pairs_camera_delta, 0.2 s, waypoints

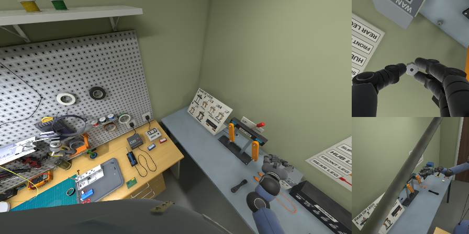R 631 267 722, 73 -23 64, -68 -14 72, 15, tips 0 -19 176, 15 17 177, -15 19 178. Base. Camera 960, 0 -69 -73

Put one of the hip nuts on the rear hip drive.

position x=-47 y=-17 z=-15 rotation rx=+0.5 ry=+4.5 rz=-3.6 grip=-15 thumb thumb_x=+0 thumb_y=+8 thumb_z=-3 index index_x=+0 index_y=-7 index_z=-3 middle middle_x=+0 middle_y=-7 middle_z=-2 | base forward=+0 left=+0 turn_left=+0.0
